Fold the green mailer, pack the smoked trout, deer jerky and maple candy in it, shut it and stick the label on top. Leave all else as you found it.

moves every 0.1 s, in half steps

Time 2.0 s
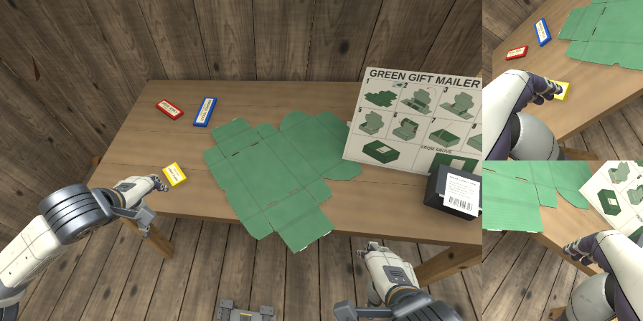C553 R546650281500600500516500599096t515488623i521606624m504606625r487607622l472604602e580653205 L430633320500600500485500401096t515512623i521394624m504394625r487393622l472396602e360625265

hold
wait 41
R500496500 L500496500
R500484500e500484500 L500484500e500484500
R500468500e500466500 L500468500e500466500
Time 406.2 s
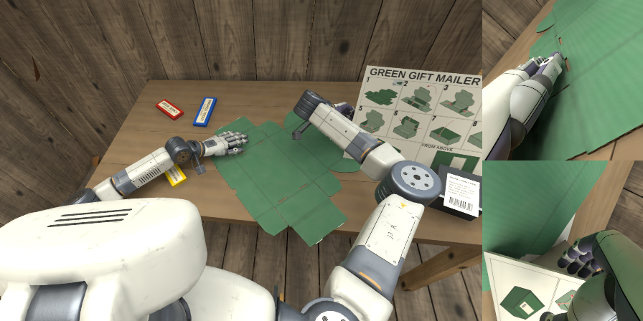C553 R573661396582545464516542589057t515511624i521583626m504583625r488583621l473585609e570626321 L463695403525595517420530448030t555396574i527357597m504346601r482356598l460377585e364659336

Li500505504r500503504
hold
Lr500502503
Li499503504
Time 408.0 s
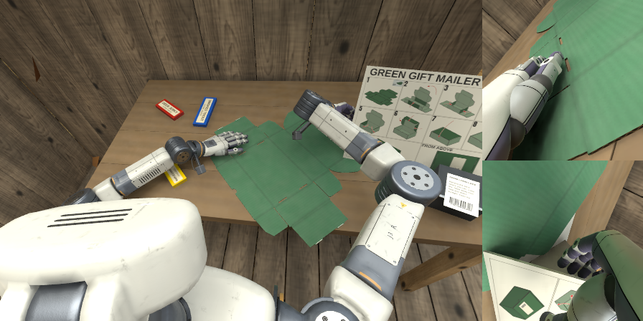C553 R573661396582545464516542589057t515511624i521583626m504583625r488583621l473585609e570626321 L463695403525595517420530448029t555396574i527357597m504346601r482355598l460377585e364659336

Lm500514514
hold
hold
Li500504504
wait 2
Li500503504
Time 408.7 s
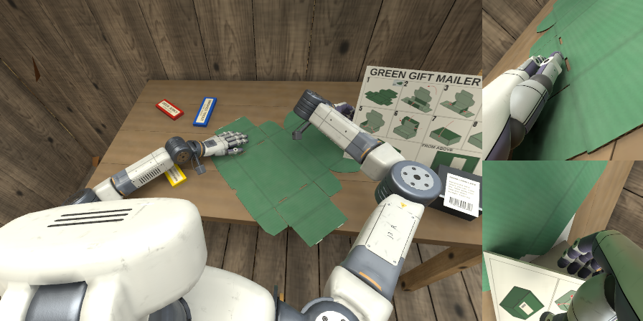C553 R573661396582545464516542589057t515511624i521583626m504583625r488583621l473585609e570626321 L463695403525595517420530448030t555396574i527357597m505346601r482355597l460377585e364659336

hold
Li499504505
hold
Lm499515514
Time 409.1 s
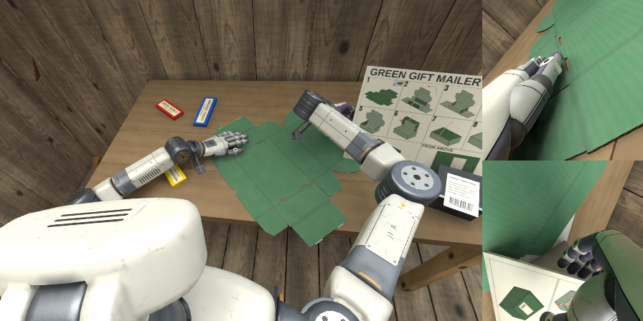C553 R573661396582545464516542589057t515511624i521583626m504583625r488583621l473585609e570626321 L463695403525595517420530448030t555396574i527357597m505346601r482355597l460377585e364659336

hold
Li500504504
Lm499515514
hold
Lm499516514
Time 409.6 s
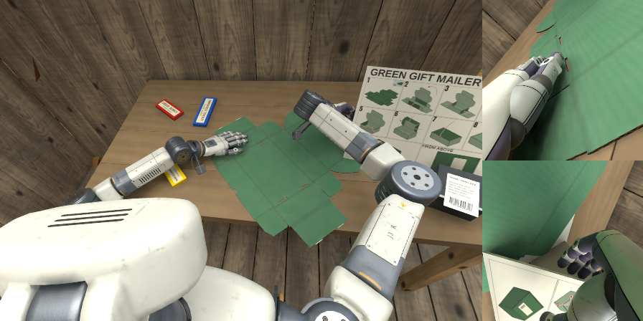C553 R573661396582545464516542589057t515511624i521583626m504583625r488583621l473585609e570626321 L463695403525595517420530448030t555396574i527357597m504346601r482355597l460377585e364659336

Lr501501502
Li500503504
hold
Lm499516515
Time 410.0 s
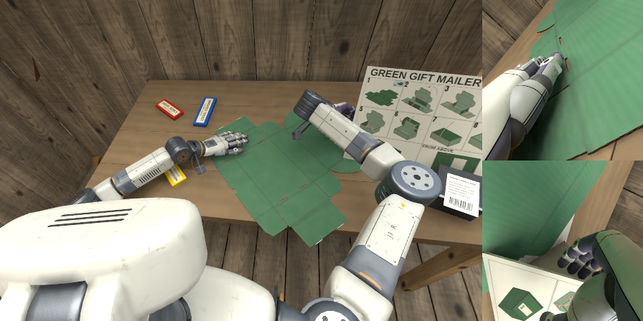C553 R573661396582545464516542589057t515511624i521583626m504583625r488583621l473585609e570626321 L463695403525595517420530449030t555396574i527356597m504346601r483355598l460377585e364659336

Li500502503r500501501
hold
hold
Lr500501500
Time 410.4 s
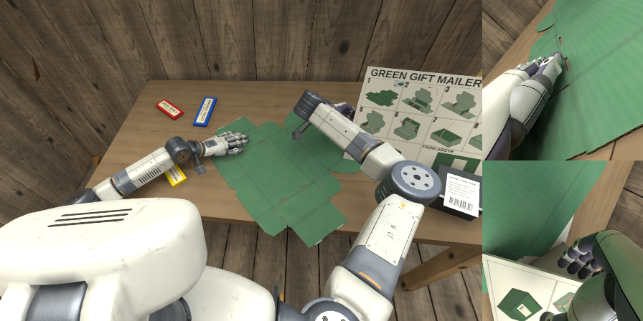C553 R573661396582545464516542589057t515511624i521583626m504583625r488583621l473585609e570626321 L463695403525595517420530449030t555396574i527356597m505346601r483354597l460377585e364659336

Lm499517516
Lr499502502
Lr499502503
Li499503503r500503503
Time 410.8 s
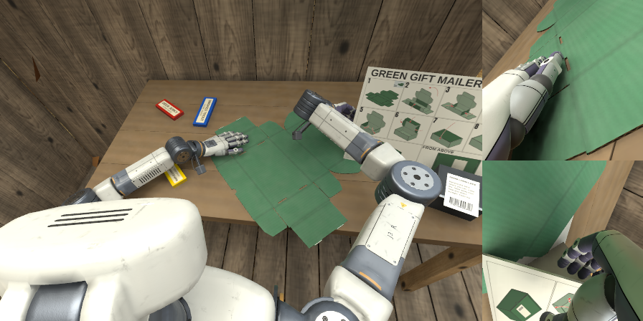C553 R573661396582545464516542589057t515511624i521583626m504583625r488583621l473585609e570626321 L463695403525595517420530449030t555396574i527356597m505346601r482355597l460377585e364659336

Lm499518516r500502502
Li499503503
Li500503502r500502502
Li500504502m499517516
